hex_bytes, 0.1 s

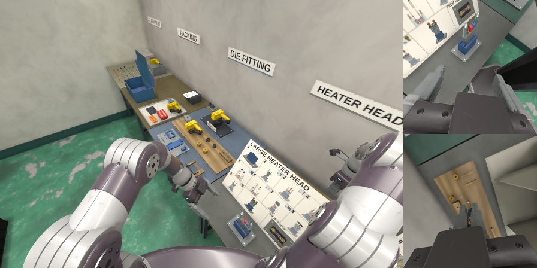R 529 617 329, 4 100 2, -92 4 -38, 10. L 35 669 292, 63 72 -30, -43 0 -90, 94. Base. Camera 820, 0 69 73, 100 0 0

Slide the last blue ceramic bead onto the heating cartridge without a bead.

7E789870B8347D17DBE8A800800800800800800000800800800
